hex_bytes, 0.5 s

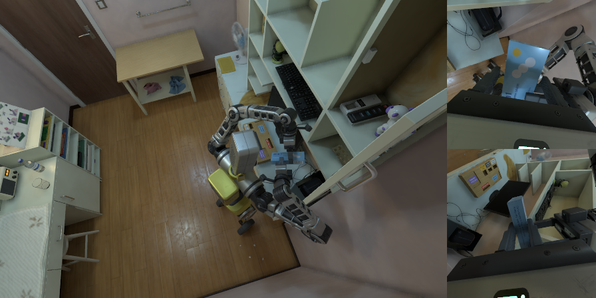R 209 952 391, 18 48 86, -17 -85 51, 24. L 255 940 421, 17 85 -50, -24 -46 -85, 85. Base. Camera 1632, -7 89 44, 100 8 0

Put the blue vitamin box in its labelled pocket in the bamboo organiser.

800800800800800800CC28017FB83E800800800666800800800
